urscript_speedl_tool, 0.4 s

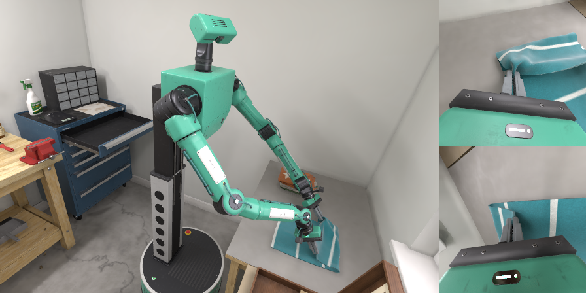R 537 885 725, 51 83 -22, -76 56 34, 3. L 654 888 947, 53 64 -55, -77 9 -63, 5. Base. Camera 1740, 5 47 88, 99 -10 0

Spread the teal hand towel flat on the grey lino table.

speedl(in_tool([0.001, 0.022, -0.004, 0.02, -0.01, 0.01]), a=5) # right
rq_move(255) # right
speedl(in_tool([-0.013, 0.006, -0.005, -0.06, 0.06, 0.09]), a=5) # left
rq_move(255) # left
set_base([0.000, 0.000, 0.000])
